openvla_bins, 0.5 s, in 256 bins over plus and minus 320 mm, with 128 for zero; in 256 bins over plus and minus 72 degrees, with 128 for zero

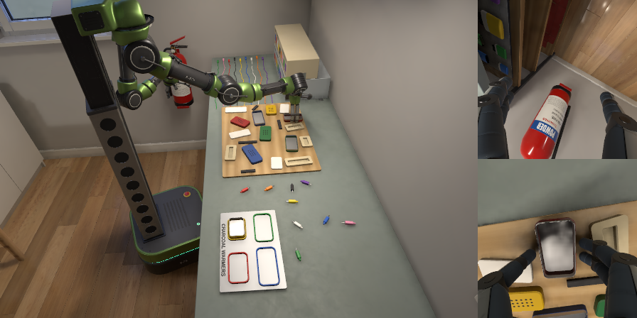R 283 -226 1616, 5 74 67, -2 67 -74, 64, tips 0 -41 145, 12 40 147, -12 40 147. L -376 -427 1933, 23 35 91, -87 49 3, 126, tips 0 75 145, 12 -74 147, -12 -74 147. Base. Camera 1813, -6 -74 -67

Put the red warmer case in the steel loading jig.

128 128 128 128 128 128 98 128 131 128 128 125 128 128 125 128 128 128 128 128 128 128 255 128 128 128 128 128 128 128 128 128 128 128 128
